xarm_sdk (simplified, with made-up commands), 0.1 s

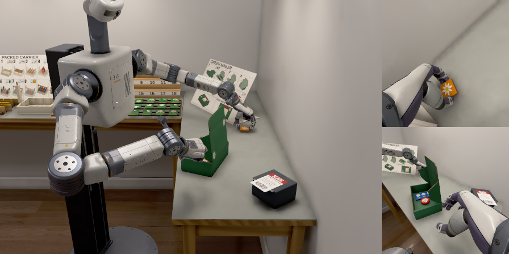R 441 -84 944, -28 50 -82, 74 66 14, 43, tips 15 18 124, 24 76 125, 7 76 125, -10 40 67, -22 39 59. L 540 512 822, 0 0 -100, -98 -18 0, 40, tips 15 -18 124, 24 -73 125, 6 -73 125, -9 -41 57, -21 -40 53. Base. Camera 823 -1222 1594, -29 87 -40, 95 31 0
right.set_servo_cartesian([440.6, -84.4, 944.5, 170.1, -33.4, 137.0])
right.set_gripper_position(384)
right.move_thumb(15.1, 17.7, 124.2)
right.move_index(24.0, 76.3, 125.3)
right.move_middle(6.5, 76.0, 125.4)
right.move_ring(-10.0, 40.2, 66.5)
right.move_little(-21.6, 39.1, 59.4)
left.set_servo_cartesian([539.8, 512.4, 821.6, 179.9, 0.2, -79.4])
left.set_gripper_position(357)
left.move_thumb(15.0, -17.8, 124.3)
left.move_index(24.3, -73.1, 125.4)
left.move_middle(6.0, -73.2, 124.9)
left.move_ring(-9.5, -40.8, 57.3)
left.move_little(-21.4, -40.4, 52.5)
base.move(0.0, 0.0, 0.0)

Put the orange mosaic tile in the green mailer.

right.set_servo_cartesian([440.4, -84.9, 944.5, 170.1, -33.4, 137.1])
right.set_gripper_position(387)
right.move_thumb(15.2, 17.5, 124.2)
right.move_index(24.2, 76.5, 125.0)
right.move_middle(6.5, 76.1, 125.4)
right.move_ring(-9.9, 40.3, 66.2)
right.move_little(-21.1, 39.3, 59.8)
left.set_servo_cartesian([538.6, 509.9, 857.2, 179.9, 0.2, -80.1])
left.set_gripper_position(229)
left.move_thumb(16.9, -42.4, 118.3)
left.move_index(22.9, -59.7, 122.6)
left.move_middle(5.5, -60.6, 121.0)
left.move_ring(-10.5, -41.7, 56.5)
left.move_little(-21.2, -40.9, 51.6)
base.move(-0.1, -0.1, 0.0)
